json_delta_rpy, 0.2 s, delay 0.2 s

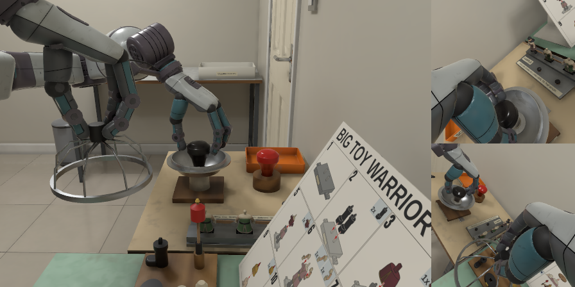R 522 78 269, 0 0 -100, 76 65 1, 14, tips 22 39 153, 30 74 155, 6 72 155. L 574 403 125, 0 0 -100, -100 2 0, 60, tips 22 -18 153, 30 -98 155, 6 -98 155. Camera 803 -352 416, -23 91 -34, 97 24 -1

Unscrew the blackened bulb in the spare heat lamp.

{"right": {"position": {"x": -0.1, "y": 0.0, "z": 0.0}, "grip": 0.00, "thumb": {"thumb_x": -1.5, "thumb_y": -0.9, "thumb_z": 1.0}}, "left": {"position": {"x": -1.5, "y": 0.5, "z": 0.2}, "rotation": {"roll": 0.0, "pitch": -0.2, "yaw": -18.0}, "grip": 0.51}}
